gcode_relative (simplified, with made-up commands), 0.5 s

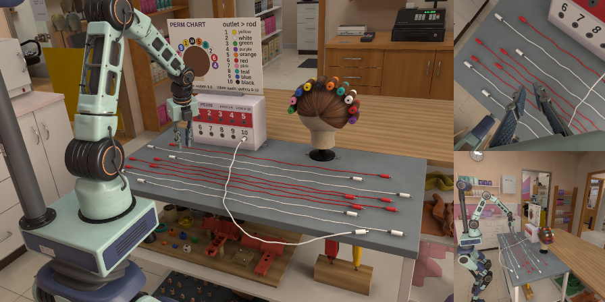R 500 64 121, 16 21 -97, 81 -59 0, 22. Base. Camera -585 -711 702, 79 43 -43, 45 -89 -8

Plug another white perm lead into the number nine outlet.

G91 G1 X-76.0 Y61.6 Z-21.2 A0.0 B-0.4 C20.4 S21.7
